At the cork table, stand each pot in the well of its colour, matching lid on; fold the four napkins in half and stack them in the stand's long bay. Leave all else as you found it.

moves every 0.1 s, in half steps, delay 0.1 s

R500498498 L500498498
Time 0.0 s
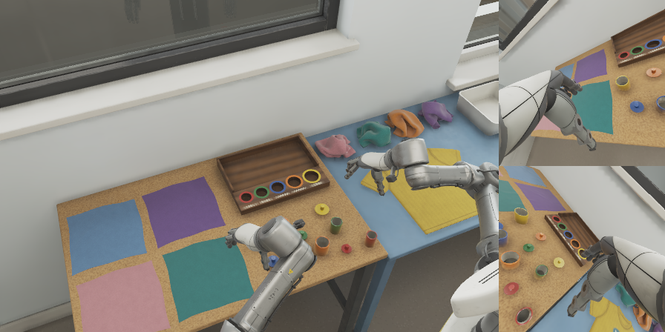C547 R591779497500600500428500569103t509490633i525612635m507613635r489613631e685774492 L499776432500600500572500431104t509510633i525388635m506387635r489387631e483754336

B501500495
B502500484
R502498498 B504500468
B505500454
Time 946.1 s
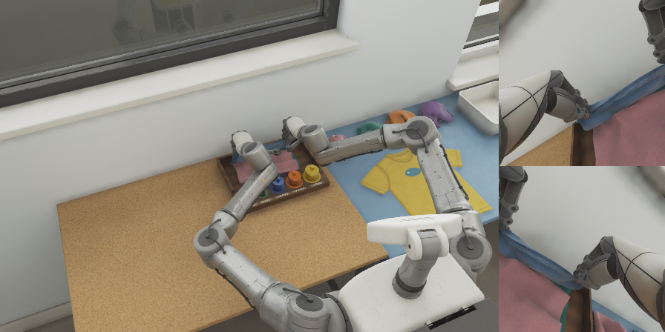C547 R534803578486592536466461586000t517543635i525553635m508552636r489551631e631740509 L491803562485592536534539415000t517460636i525449635m505449635r488449631e471786442

Rt506543476 Lt507452474
Rt506543476 Lt507452474
Rt506543476 Lt507452474
Rt506543476 L502498496t507452474
R502500496t506543476 L502498494t507452474
R504500492t506543476 L504498492t507452474
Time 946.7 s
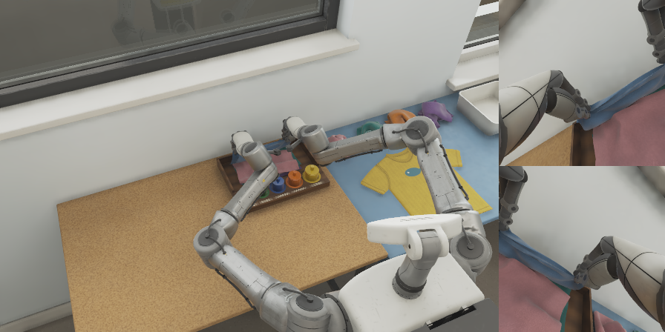C547 R534803578486592536466461586000t517543635i525553635m508552636r489551631e631740509 L491803562485592536534539415000t517460636i525449635m505449635r488449631e471786442

R506500488t506543476 L506500490498502498500t507452474
R508502486498500500500t506543476 L506500486t507452474
R508504482t506543476 L508502482498500498500t507452474
R508504480496500500500t506543476 L510502480498500498500t507452474
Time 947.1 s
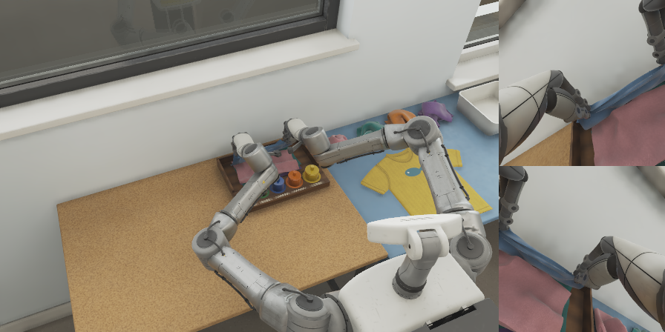C547 R535804576486593535466462586000t517543635i525553635m508552636r489551631e632740509 L492804560486592536534538414000t517460636i525449635m505449635r488449631e470786441

R510504480t506543476e502496500 L508504480496500498500t507452474
R510506480496500498500t506543476 L508506480494500498500t507452474
R508506482494498496500t506543476 L508508482494500498500t507452474
R506508484492498496500t506543476 L508510484492500498500t507452474
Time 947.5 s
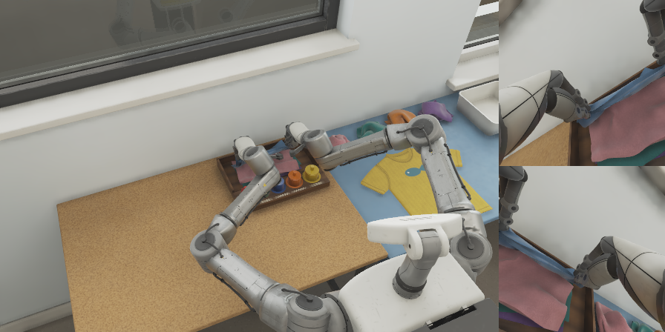C547 R536806572487594532465465587000t517543635i525553635m508552636r489551631e634738509 L494805556488594533535535413000t517460636i525449635m505449635r488449631e469787439

R506508486492500496500t506543476 L506510486492500496500t507452474
R506510488492500496500t506543476 L506510486492500496500t507452474
R506510488492500496500t506543476 L506512486492500496500t507452474
R506510488492500496500t506543476 L506514488492500496500t507452474
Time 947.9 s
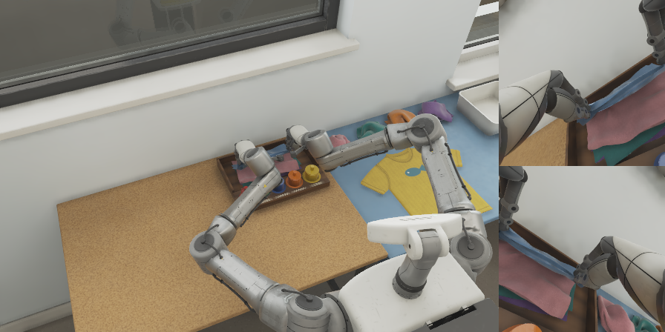C547 R538809569489596526464472589000t517543635i525553635m508552636r489551631e634737509 L495809552490596526536528411000t517460636i525449635m505449635r488449631e469788438

R506512488492500496500t506543476 L506514490492500498500t507452474e502494504
R504514490492500496500t506543476 L506516490490500498500t507452474
R504514492492500498500t506543476 L504514492492500496500t507452474
R504512492494500498500t506543476 L504514492492500496500t507452474
